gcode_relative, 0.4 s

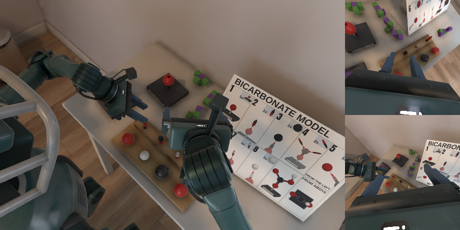R 412 -145 355, 61 56 -56, 67 -74 -2, 110. L 411 28 169, 45 -48 -75, -69 -73 5, 40. Base. Camera 133 -298 839, 43 32 -85, 69 -72 7

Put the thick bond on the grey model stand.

T2 G91 G1 X4.1 Y-43.7 Z-58.0 A3.6 B0.6 C6.1 S40.3
